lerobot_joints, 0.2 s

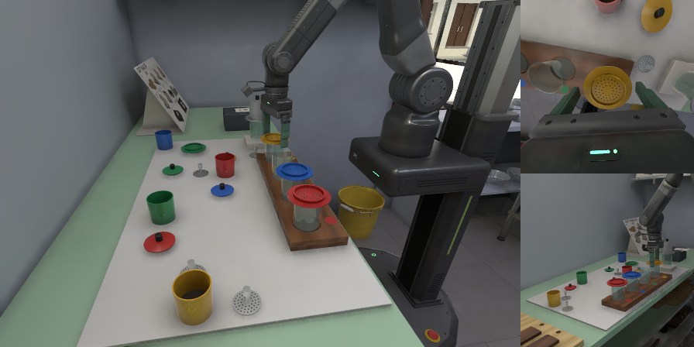R joints 3 34 108 0 39 -18, 439 -84 108, -1 0 -100, 27 -96 0, 104. Torso joints 481. Base. Camera 620 716 409, -15 -87 -46, -99 16 1
{"j1.pos": 2.9, "j2.pos": 34.0, "j3.pos": 107.7, "j4.pos": 0.1, "j5.pos": 38.6, "j6.pos": -18.3, "grip.pos": 94, "t1.pos": 481.2, "forward.pos": 0.0, "left.pos": 0.0, "turn_left.pos": 0.0}

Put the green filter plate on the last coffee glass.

{"j1.pos": 3.8, "j2.pos": 31.6, "j3.pos": 105.0, "j4.pos": 0.1, "j5.pos": 43.4, "j6.pos": -19.5, "grip.pos": 94, "t1.pos": 481.2, "forward.pos": 0.0, "left.pos": 0.0, "turn_left.pos": 0.0}
